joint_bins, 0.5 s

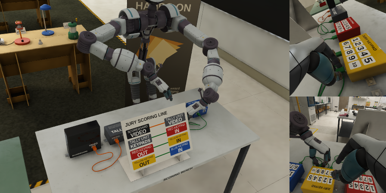R joints 107 63 -117 122 29 -39 108, 657 -180 201, 18 45 -88, 98 -13 13, 11, tips 21 36 153, 23 80 155, 9 54 93. L joints 91 12 -111 52 -39 54 117, 764 -75 49, -21 -3 -98, -10 100 -1, 8, tips 21 -41 153, 30 -71 155, 6 -69 155. Torso joints 557. Base. Camera 1856 -1100 1268, -70 42 -58, 48 88 6

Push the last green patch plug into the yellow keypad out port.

128 128 128 129 128 128 128 23 128 128 128 128 128 128 128 128 128 130 133 126 141 126 121 133 0 128 128 128 128 128 128 128 128 128 128 128 128 128
